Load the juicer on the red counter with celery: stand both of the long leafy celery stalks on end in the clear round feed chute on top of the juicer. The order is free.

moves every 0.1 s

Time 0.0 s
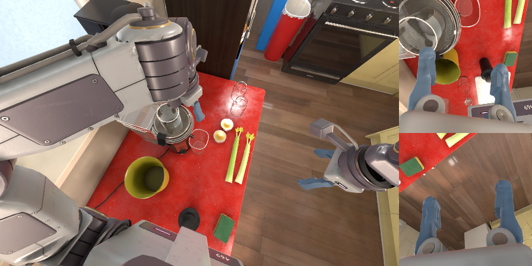C569 R566583260499600509560493579072e575528197 L493582300506600501573497431072e446527255

hold
B500498502
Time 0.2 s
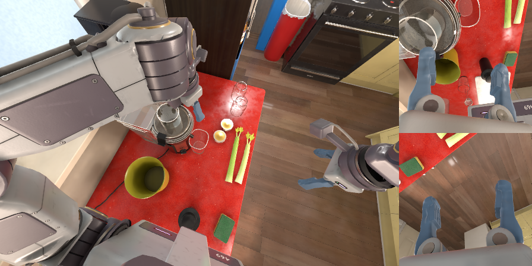C569 R566583260499600509560493579072e575528197 L493582300506600501573497431072e446527255

B499491506
B497482513
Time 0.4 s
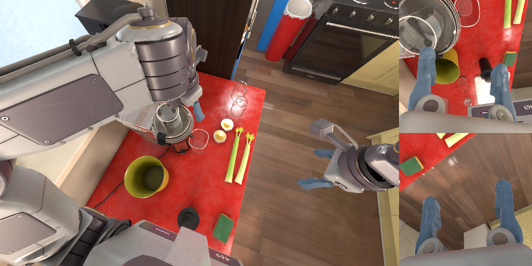C569 R566584260499600509560493579072e575529197 L493583300506600502573497431072e446528255

B496472519
B495463525
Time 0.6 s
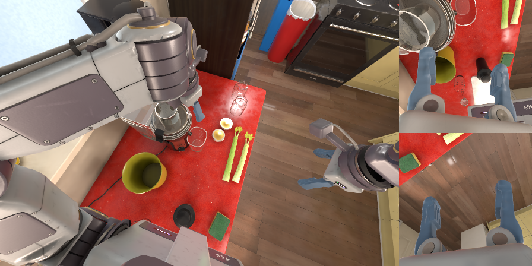C570 R567588260499600509560493580072e575532197 L493587300506600502573497432072e445531255

B494454531
B493447536
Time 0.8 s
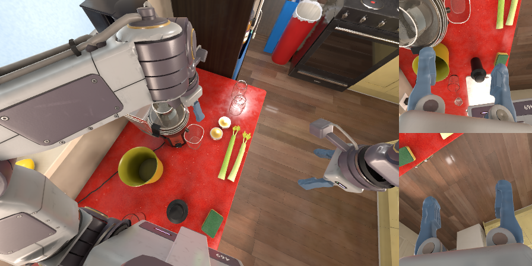C568 R565588258499600509560493579072e572533195 L492587298506600501573496431072e443532254

B493442541
B493437544
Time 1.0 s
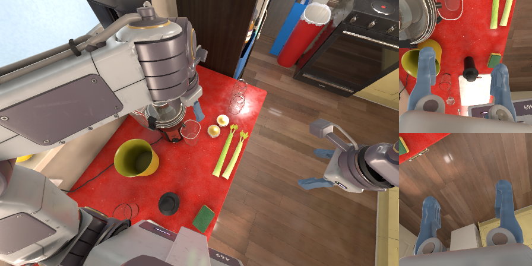C568 R568582259499600509560493580072e575527196 L494581298506600502573496432072e446525255

B493433547
B492429548
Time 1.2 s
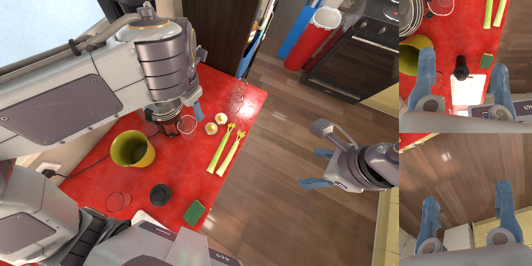C569 R568585262499600509559493581072e575530199 L494584300506600502574496433072e445528256

B492428550
B492428550
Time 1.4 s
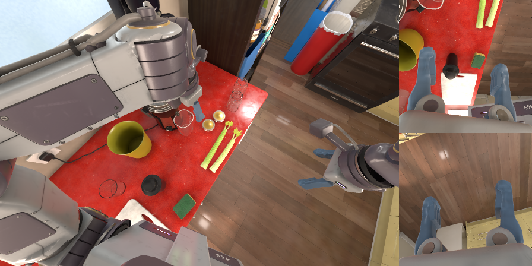C569 R569587258499600509559493581072e575531196 L495585297506600502574496433072e446530253

B493430549
B493432547
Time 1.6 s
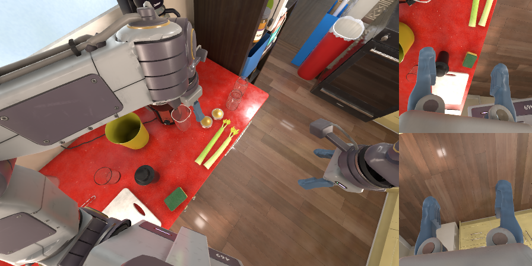C569 R561587262499600509561493579072e570531199 L488585302506600501572496431072e441530257

B493435545
B493440541
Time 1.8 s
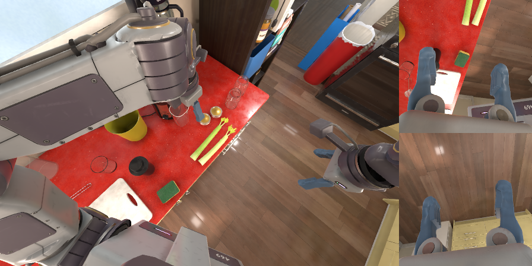C569 R566586261499600509560493580072e573531198 L493585300506600502573496432072e444529256

B493446537
B494454532
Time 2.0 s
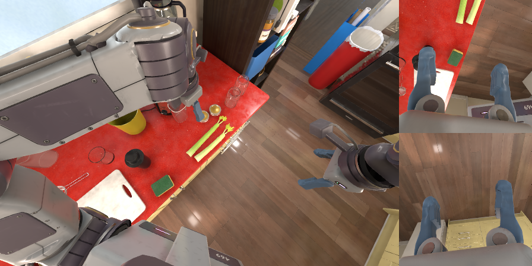C569 R567585259499600509560493579072e576530196 L494584299506600501572496431072e447528254

B495461527
B496470521
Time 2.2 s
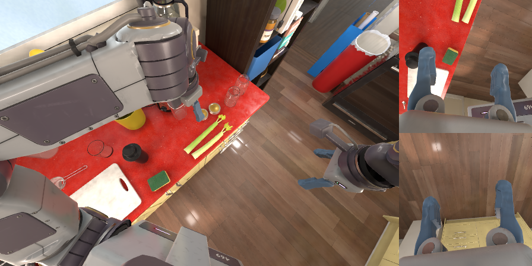C569 R567584257499600509560493580072e574529194 L494583297506600502573496432072e445527253

B497479515
B498488509
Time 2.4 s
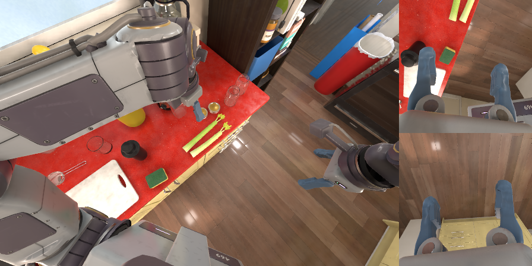C569 R568583262499600509561493579072e577528199 L495582302506600501572496431072e447526257

hold
hold
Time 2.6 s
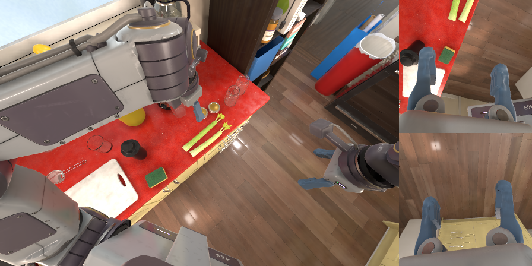C569 R568583262499600509561493579072e577528199 L495582302506600501572497431072e447526257

hold
L501507503500500500472
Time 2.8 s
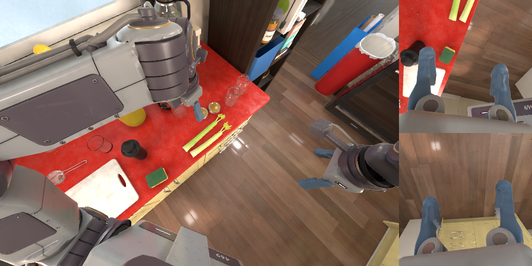C569 R568583262499600509561493579072e577528199 L495582302506600502572497431072e448526257

L502517506501500499500
L503531511502501499500
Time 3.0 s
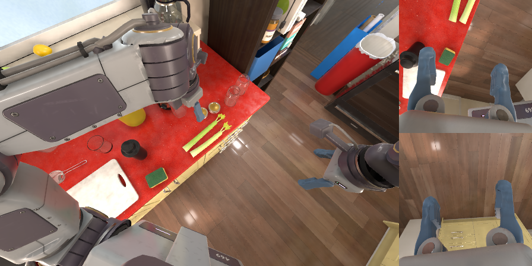C569 R568583262499600509561493579072e577528199 L495585303507600502572497431070e447527258

L504542514503501498500
L505552517504501497500
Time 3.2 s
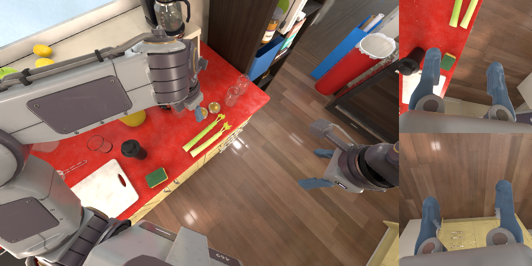C569 R568583262499600509561493579072e577528199 L496593306507600503572497430055e446529262

L505558519504501497500
L506561519504502497500
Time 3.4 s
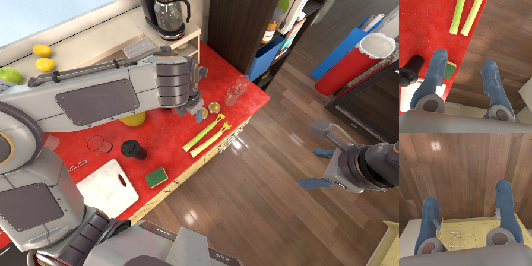C569 R568583262499600509561493579072e577528199 L497603309509599506571497430044e446532267

L506563519504502497500
L507563517504501497500
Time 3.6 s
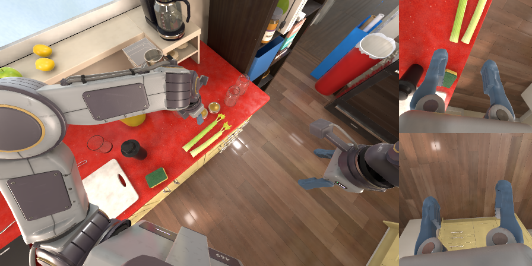C569 R568583262499600509561493579072e577528199 L498614312511599507570498429044e446537273

L507563516505501497500
L508564515505501496500
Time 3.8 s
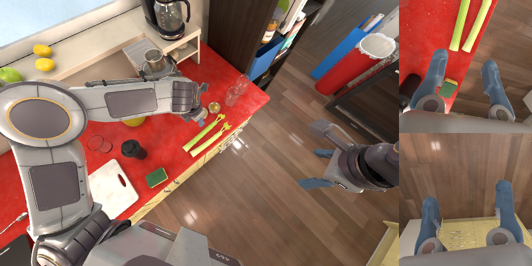C569 R568583262499600509561493579072e577528199 L500625315512599510570498428044e448542277

L507564515505502496500
L508564514504502497500
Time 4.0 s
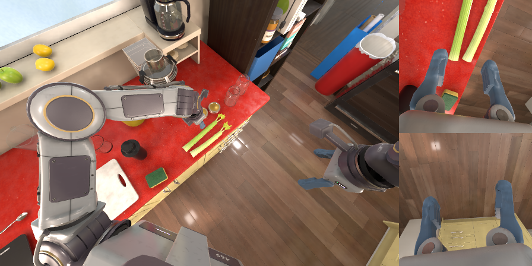C569 R568583262499600509561493579072e577528199 L501633317514598511569498428044e450548282

L508564513504501497500
L508565512504501497500
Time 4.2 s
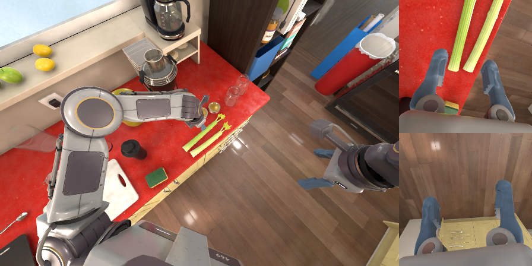C569 R568583262499600509561493579072e577528199 L502647320516598513569499427044e452555285

L508564511504501497500
L507560510504502497500
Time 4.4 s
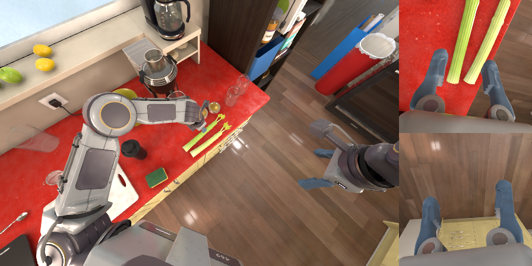C569 R568583262499600509561493579072e577528199 L504658322517597515568499427044e455563288

L507554508504501497500
L505542506
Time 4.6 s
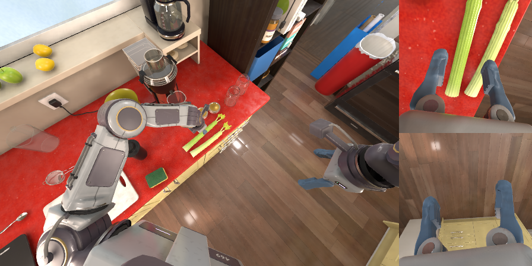C569 R568583262499600509561493579072e577528199 L505667323519597517567500426044e457571289

L504530504502500498500
L503516503
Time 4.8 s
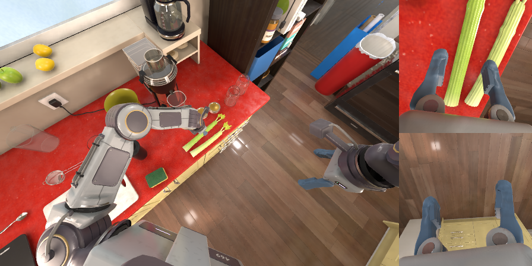C569 R568583262499600509561493579072e577528199 L505672324520596518568500426044e459576290

L502507501501501499500
hold
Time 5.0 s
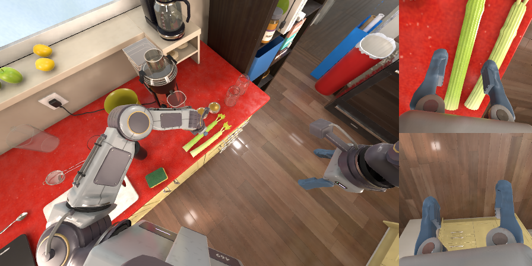C569 R568583262499600509561493579072e577528199 L506673324520596518567500426044e459577290

hold
hold
L501506501
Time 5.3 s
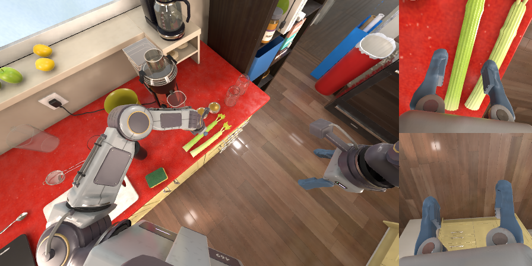C569 R568583262499600509561493579072e577528199 L506673324520596518567500426044e459577290

L503513503500499500500
L506522504
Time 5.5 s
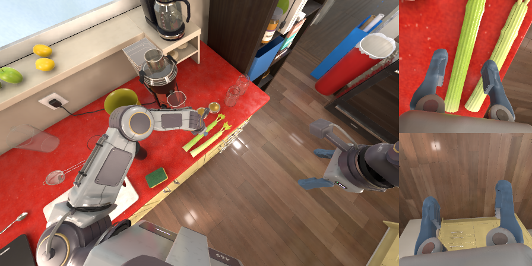C569 R568583262499600509561493579072e577528199 L506674324520596518567500426044e460579290

L507527505501498500500
L507527505
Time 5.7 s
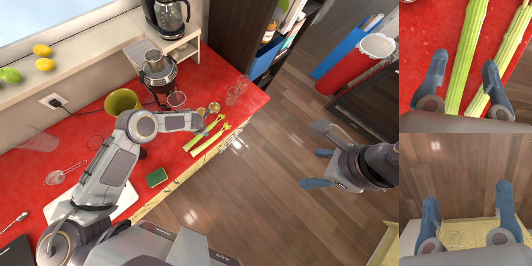C569 R568583262499600509561493579072e577528199 L507679325520596518568500426044e462583289

L506524504501499500494
L505519503
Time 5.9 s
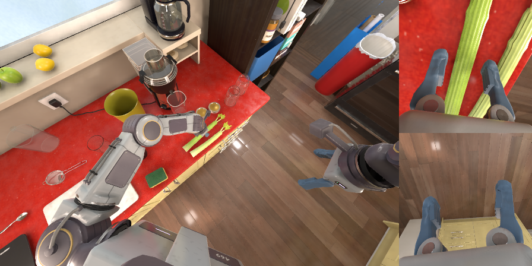C569 R568583262499600509561493579072e577528199 L508684326520596519568500427044e464588289

L503514502
L502508502
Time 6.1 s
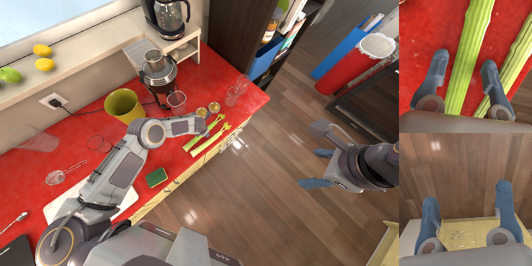C569 R568583262499600509561493579072e577528199 L509686326520596519568500427039e465591288

hold
L500503501500500500479
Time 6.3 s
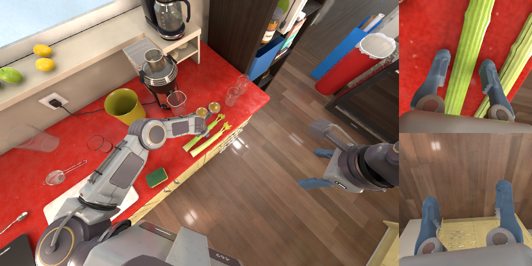C569 R568583262499600509561493579072e577528199 L509687326520596519568500427038e465591288

hold
hold
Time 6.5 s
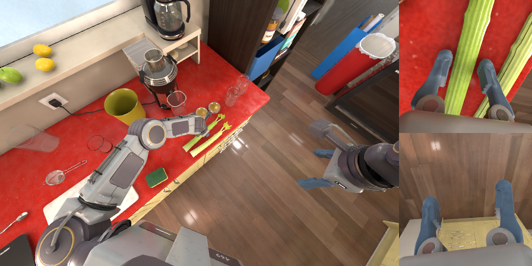C569 R568583262499600509561493579072e577528199 L509687327520596519568500427030e465591288

hold
L500503501
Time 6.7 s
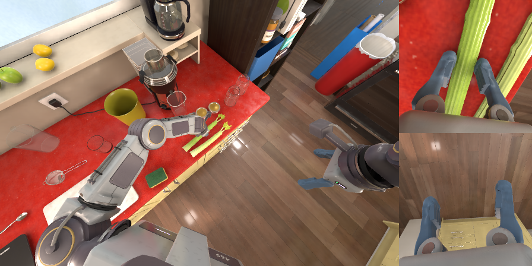C569 R568583262499600509561493579072e577528199 L509687326520596519568500427024e465591288

hold
hold
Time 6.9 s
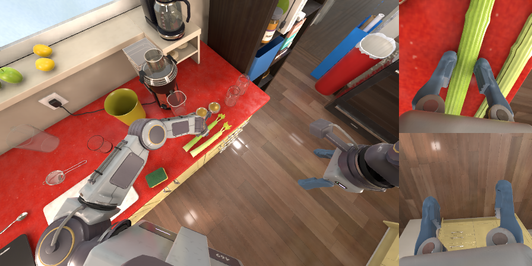C569 R568583262499600509561493579072e577528199 L509687327520596519568500427023e465591288

L500503501501500500490
hold
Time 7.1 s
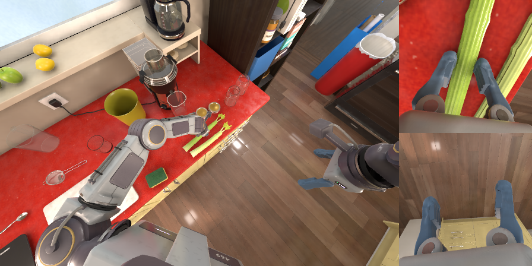C569 R568583262499600509561493579072e577528199 L509687327520596519568500427023e465591288

hold
hold
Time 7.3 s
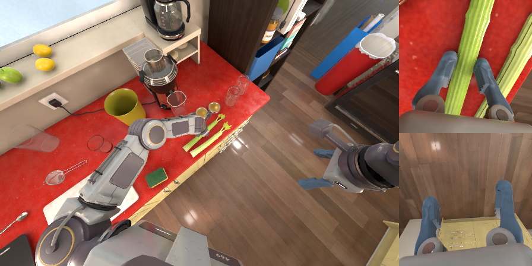C569 R568583262499600509561493579072e577528199 L510687327520596519568500427022e465591288

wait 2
L499495501
L499486501501499499500
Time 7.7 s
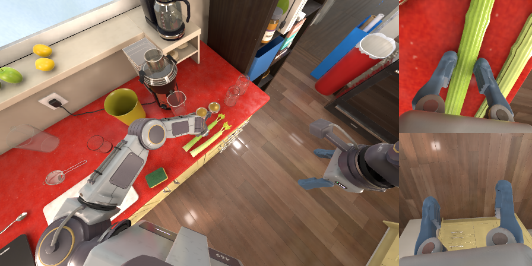C569 R568583262499600509561493579072e577528199 L509686327520596519568500427022e465591288

L499470502502499498500
L499456503504499496500e485459506
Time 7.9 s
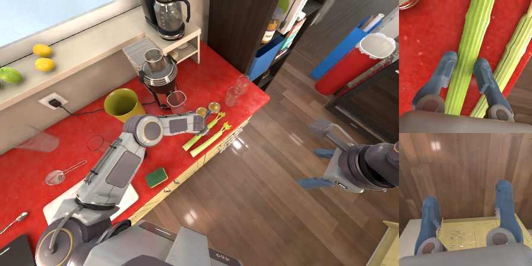C569 R568583262499600509561493579072e577528199 L509681327522595521569500427022e464588289

L498445505506499494500e478451505
L496438506507499492500e473449503
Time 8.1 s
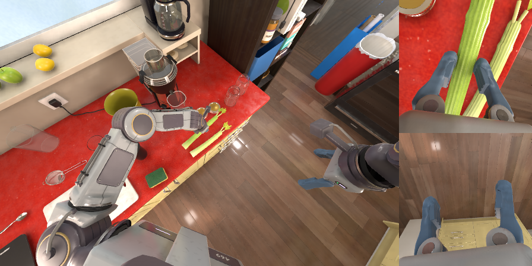C569 R568583262499600509561493579072e577528199 L509671328525594525569501428022e460579290

L494435508508499491500e469451500
L493434509509498490500e467453496
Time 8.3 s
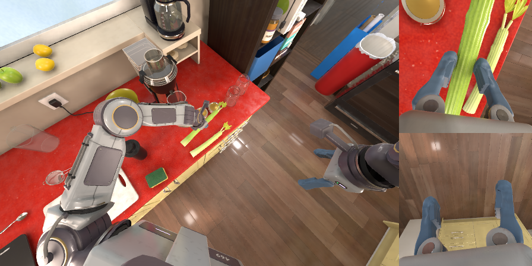C569 R568583262499600509561493579072e577528199 L508663329529591529570501428022e455571290

L492435510510498489500
L490435511510498489500
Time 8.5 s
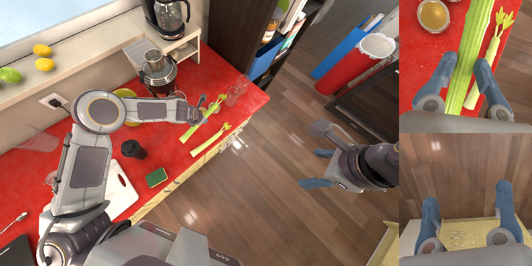C569 R568583262499600509561493579072e577528199 L506649331535586536571500429022e449563289

L489436513510498489500
L488436514511497490500
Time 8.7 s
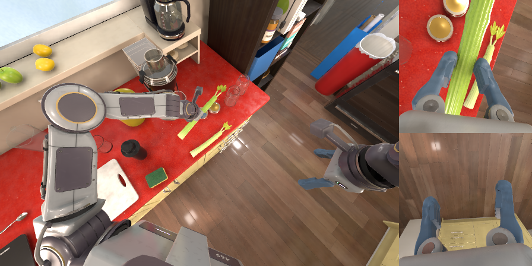C569 R568583262499600509561493579072e577528199 L505640332539583540572500430022e443557287

L487436516511497490500
L485436516511497490500
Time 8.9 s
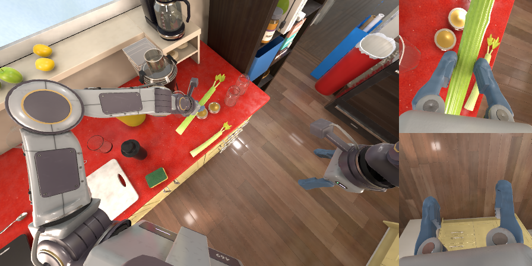C569 R568583262499600509561493579072e577528199 L502627336544576548573500432022e436552285

L483437518512497489500
L482439519512497489500
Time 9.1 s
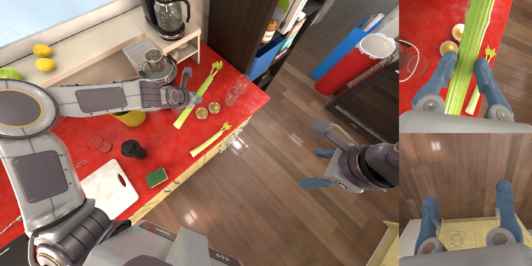C569 R568583262499600509561493579072e577528199 L500618338547571552574500433022e430548282

L481440520512497489500
L480440522513497489500
